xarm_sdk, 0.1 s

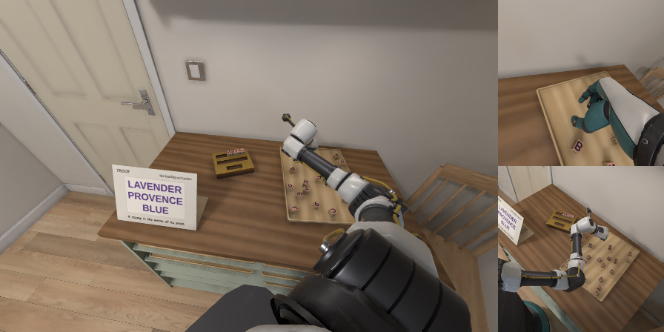R 423 -665 936, 29 -1 -96, -3 -100 0, 19, tips 15 23 124, 15 70 126, 7 44 74, -10 40 66, -21 39 60. Base. Head -40 42. Camera 67 -60 1470, 55 -47 -69, -64 -77 1
arm.set_servo_cartesian([423.4, -665.5, 935.6, 179.9, -16.9, -1.7])
arm.set_gripper_position(166)
arm.move_thumb(15.5, 23.3, 124.3)
arm.move_index(15.0, 70.2, 125.7)
arm.move_middle(6.5, 43.8, 74.2)
arm.move_ring(-9.7, 40.1, 65.9)
arm.move_little(-21.1, 38.8, 59.6)
base.move(0.0, 0.0, 0.0)
head.move(-40.0, 42.4)

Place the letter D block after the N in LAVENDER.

arm.set_servo_cartesian([379.0, -710.1, 930.5, 179.8, -16.2, -14.6])
arm.set_gripper_position(160)
arm.move_thumb(15.3, 23.4, 124.3)
arm.move_index(14.9, 69.8, 125.6)
arm.move_middle(6.5, 43.9, 74.4)
arm.move_ring(-9.8, 40.2, 65.1)
arm.move_little(-20.9, 38.7, 59.7)
base.move(0.2, 0.1, 0.0)
head.move(-39.8, 42.3)
